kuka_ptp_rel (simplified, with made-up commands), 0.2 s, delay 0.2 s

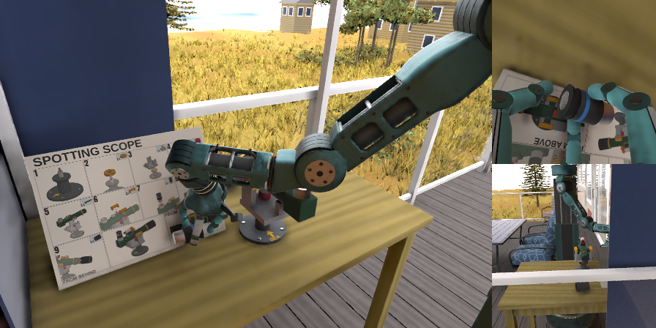R joints -48 34 58 -29 -109 -39, 457 318 64, 24 13 -96, 6 99 15, 49, tips 0 -38 152, 25 15 153, -27 15 154. Torso joints 751. Base. Camera -143 572 589, 74 -49 -46, -53 -84 4

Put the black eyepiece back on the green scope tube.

PTP_REL {A1 -1.88, A2 -1.77, A3 5.55, A4 -5.70, A5 -1.64, A6 -3.85}
GRIP(33.9)
